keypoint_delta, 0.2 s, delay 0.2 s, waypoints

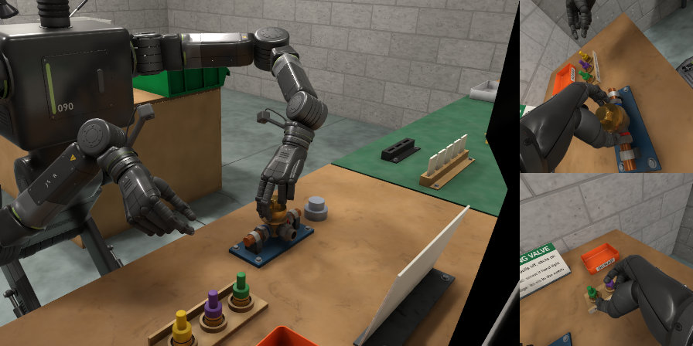R -116 401 689, 76 64 5, 6 0 -100, 19, tips 15 23 124, 15 70 125, 6 44 75, -10 40 66, -22 39 59. L 44 470 884, 1 100 0, 52 -1 85, 62, tips 15 -8 125, 24 -85 125, 7 -85 126, -10 -40 66, -21 -39 60. Base. Camera 563, 1 40 91, 100 -2 0

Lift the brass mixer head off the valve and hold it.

R500501499500499497500499506t500500500i500500500m500499500r500500501l500500500 L500501500534501435465500562t500501500i500499500m500499500r500500499l499500499 B500499500
